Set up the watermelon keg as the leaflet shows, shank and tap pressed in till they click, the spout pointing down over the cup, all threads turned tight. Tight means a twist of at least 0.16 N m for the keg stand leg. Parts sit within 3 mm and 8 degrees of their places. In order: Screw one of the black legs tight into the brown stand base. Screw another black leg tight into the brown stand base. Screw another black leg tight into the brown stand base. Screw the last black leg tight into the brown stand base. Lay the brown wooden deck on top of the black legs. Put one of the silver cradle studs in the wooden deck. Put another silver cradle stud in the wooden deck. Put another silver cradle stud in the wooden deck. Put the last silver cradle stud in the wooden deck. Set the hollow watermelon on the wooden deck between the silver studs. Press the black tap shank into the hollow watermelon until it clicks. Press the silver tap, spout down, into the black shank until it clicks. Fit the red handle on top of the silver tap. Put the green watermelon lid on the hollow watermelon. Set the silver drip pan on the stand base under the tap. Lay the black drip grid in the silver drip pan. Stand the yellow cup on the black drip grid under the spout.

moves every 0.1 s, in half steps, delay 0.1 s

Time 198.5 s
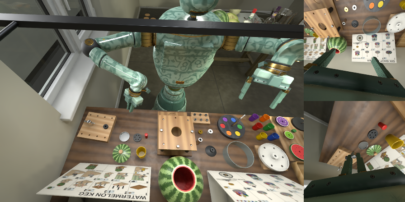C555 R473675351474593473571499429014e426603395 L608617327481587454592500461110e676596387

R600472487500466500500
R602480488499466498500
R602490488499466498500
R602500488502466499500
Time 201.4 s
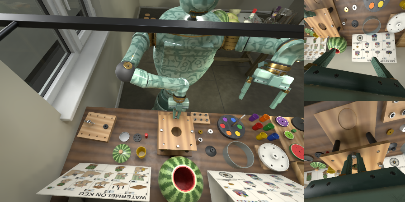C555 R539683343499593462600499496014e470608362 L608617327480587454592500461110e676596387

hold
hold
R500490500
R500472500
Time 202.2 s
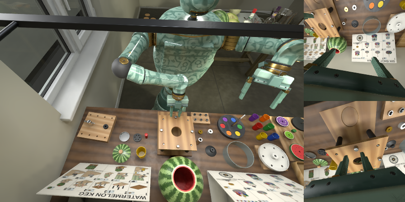C555 R532675342500593463600499496036e461601366 L608617327480587454592500461110e676596387

R403490485
R401492486
R403492485
R403492485
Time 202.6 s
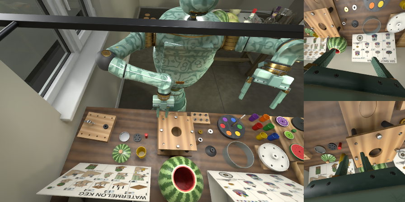C555 R514673339500593463600499496036e446601375 L608617327480587454592500461110e676597387

R404492487
R408492487
R424494489
R447496491
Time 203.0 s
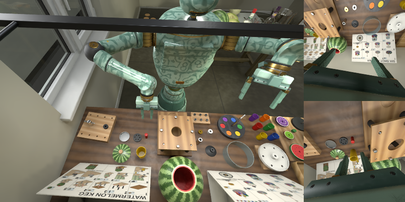C555 R490671335500593462600499496036e429601392 L608617327480587454592500461110e676597387

R469496495
hold
hold
R500500500
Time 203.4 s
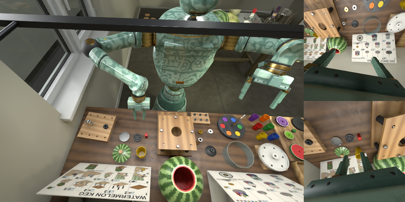C555 R484670334499593462600499496036e427601395 L608617327480587454592500461110e676597387

hold
B501499496
B503495486
B506490471
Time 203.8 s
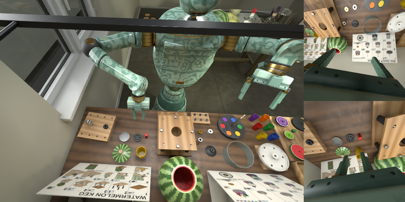C555 R482670335498593462600500494036e425601397 L605617326479587455591500459110e674596384

B510485457
B512481446
R497500499502500499500 B513478437
B514477432
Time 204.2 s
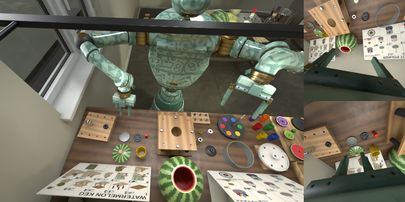C555 R455670343492593464598499478036e410601414 L576617314472587459583500445110e653597361

B515476431
R501500502 B514477434
B513479441
B511483450
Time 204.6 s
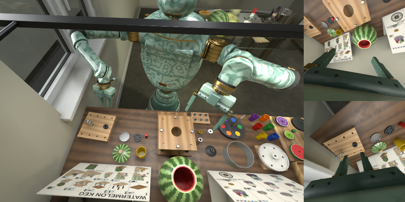C555 R425671360486593466591499459036e395601438 L537617307465587465571500429110e623596338

B508487462
B505492477
hold
hold
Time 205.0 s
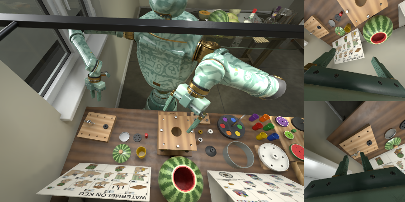C555 R415671368483593467588499452036e391601448 L522617307463587468565500424110e610596330

L509514487503500497460 B500500500
L510530473506500493460
L513550457510500489460
L521564442513498485480
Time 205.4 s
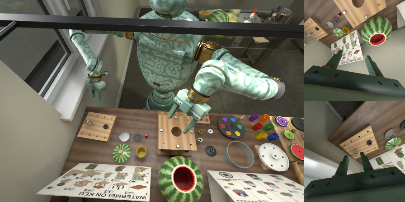C555 R415671368483593467588499452036e391601448 L525624301467590472565500424069e610599330

L524572434514498483500
L523574432516498482500
L524574434516498482500
L524574434514500483500
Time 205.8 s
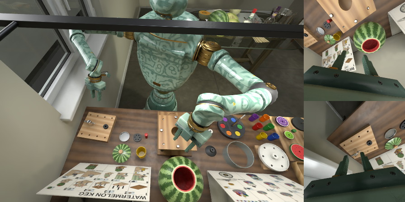C555 R415670368483593467588499452036e391601448 L530640286480596483566501425050e604604326

L524574434514500483500
L526572433513498481500
L523570434513498481500
L521564440512498483500
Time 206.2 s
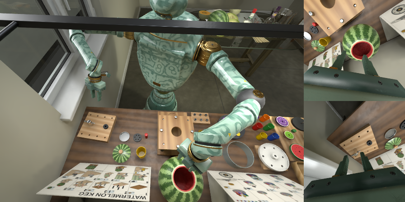C555 R415670368483593467588499452036e391601448 L535656271493600495566501425050e592609322

L517548455508498488500
L513530472505500491500
L507514486
hold
